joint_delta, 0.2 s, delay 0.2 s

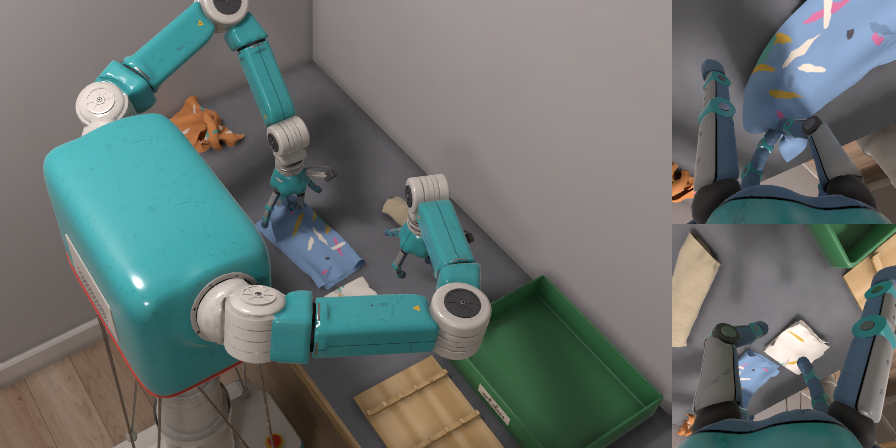R joints 76 49 -71 101 -94 86 66, 458 -175 149, -1 1 -100, -100 -1 1, 50, tips 0 -32 123, 96 0 109, 0 32 123, -95 0 110. L joints 105 41 -121 118 -91 44 10, 364 150 78, 0 -1 -100, 15 -99 1, 0, tips 0 0 119, 80 0 120, 0 -13 120, -75 0 122. Torso joints 433. Base. Camera -270 -937 1484, 37 53 -76, 83 -55 2

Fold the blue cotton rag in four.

R500500500500500500500501t500500500i500500500m500500499r498500498 L490499495497487495508500t500491493i504500497m500516491r500500500 B500500500
